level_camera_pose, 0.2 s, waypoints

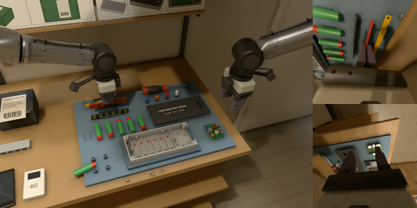R 271 564 615, 0 100 0, 32 0 -95, 51. L -144 619 657, 0 100 0, -32 0 95, 3. Base. Camera 688, 3 69 72, 100 -4 0
R568641404500600500532500405051 L464655414500600500468500595003 B500500500

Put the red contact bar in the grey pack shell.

L466650413500600500469500595000 B499499500
